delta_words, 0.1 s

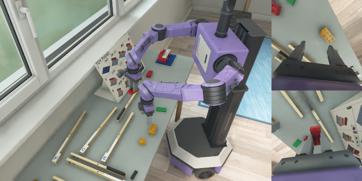R -24 888 1032, -1 100 0, -69 -1 73, 24. L 50 950 851, 0 100 0, 31 0 -95, 70. Base. Camera 1763, -1 66 75, 100 1 0

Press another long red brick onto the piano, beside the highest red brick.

R left 4 down 2 tipright 1 close 24 L left 3 down 2 tipaway 0 B499500500
